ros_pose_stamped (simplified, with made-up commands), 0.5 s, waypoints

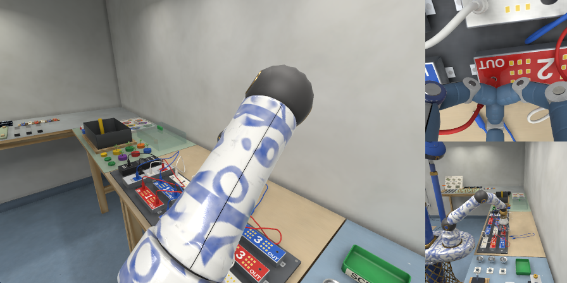R 469 264 57, 0 0 -100, 60 80 0, 0, tips 0 -6 131, 5 4 131, -7 3 131. Base. Camera 46 -135 538, 62 69 -37, 75 -66 1
pose: {position: {x: 0.4691, y: 0.2642, z: 0.0567}, orientation: {x: -0.318, y: -0.948, z: -0.002, w: 0.001}}
gripper: {position: 0.0000}
thumb: {thumb_x: 0.0000, thumb_y: -0.0063, thumb_z: 0.1309}
index: {index_x: 0.0053, index_y: 0.0037, index_z: 0.1313}
middle: {middle_x: -0.0065, middle_y: 0.0025, middle_z: 0.1307}
base: {forward: 0.0000, left: 0.0000, turn_left: 0.000}

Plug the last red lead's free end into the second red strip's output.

pose: {position: {x: 0.4693, y: 0.2638, z: 0.0690}, orientation: {x: -0.318, y: -0.948, z: -0.002, w: 0.002}}
gripper: {position: 0.0203}
thumb: {thumb_x: 0.0000, thumb_y: -0.0184, thumb_z: 0.1330}
index: {index_x: 0.0162, index_y: 0.0092, index_z: 0.1324}
middle: {middle_x: -0.0158, middle_y: 0.0092, middle_z: 0.1327}
base: {forward: 0.0000, left: -0.0001, turn_left: 0.000}
